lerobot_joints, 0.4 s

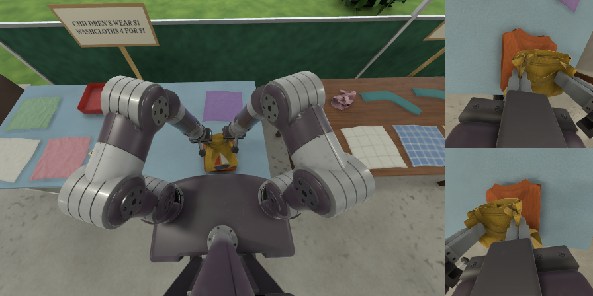R joints -20 -3 64 97 51 11 -34, 366 -43 161, 19 22 -96, 10 -97 -21, 7. L joints -18 -5 65 101 56 9 -36, 355 63 159, 20 -20 -96, 0 -98 20, 6. Torso joints 746. Base. Camera 2 -2 840, 42 -1 -91, -3 -100 0
{"right_j1.pos": -20.0, "right_j2.pos": -2.6, "right_j3.pos": 64.0, "right_j4.pos": 97.1, "right_j5.pos": 51.5, "right_j6.pos": 10.7, "right_j7.pos": -34.2, "right_grip.pos": 7, "left_j1.pos": -18.1, "left_j2.pos": -4.7, "left_j3.pos": 64.5, "left_j4.pos": 100.9, "left_j5.pos": 56.5, "left_j6.pos": 8.7, "left_j7.pos": -35.8, "left_grip.pos": 7, "t1.pos": 746.1, "forward.pos": 0.0, "left.pos": 0.0, "turn_left.pos": 0.0}

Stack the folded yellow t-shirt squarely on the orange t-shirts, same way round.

{"right_j1.pos": -18.0, "right_j2.pos": 9.5, "right_j3.pos": 60.0, "right_j4.pos": 90.8, "right_j5.pos": 48.4, "right_j6.pos": 12.3, "right_j7.pos": -31.9, "right_grip.pos": 5, "left_j1.pos": -15.8, "left_j2.pos": 7.5, "left_j3.pos": 61.8, "left_j4.pos": 92.5, "left_j5.pos": 53.4, "left_j6.pos": 11.5, "left_j7.pos": -35.4, "left_grip.pos": 4, "t1.pos": 746.1, "forward.pos": 0.0, "left.pos": 0.1, "turn_left.pos": 0.0}
